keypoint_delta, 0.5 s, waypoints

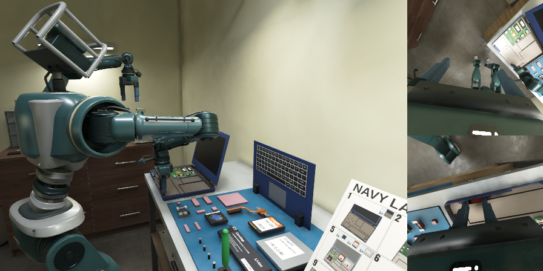R -183 461 990, 0 100 0, -37 0 93, 30. L -400 83 1311, 0 100 0, 78 0 -62, 110. Base. Camera 490, 0 21 98, 100 1 0

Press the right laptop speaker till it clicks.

R501501501500500499500500499 L501501502501500499501500499 B500500500
